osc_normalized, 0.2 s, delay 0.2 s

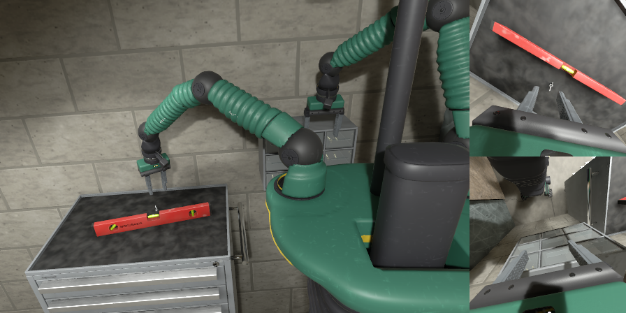R 397 91 320, 23 2 -97, -11 99 -1, 96. L 356 711 122, 15 10 -98, -55 83 0, 45. Camera -645 286 769, 89 10 -45, 8 -99 -6

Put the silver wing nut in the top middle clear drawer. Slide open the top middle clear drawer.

[-0.007, 0.021, -0.010, -0.010, -0.017, 0.008, -0.75, 0.004, 0.018, -0.030, 0.000, 0.000, 0.000, 0.19]
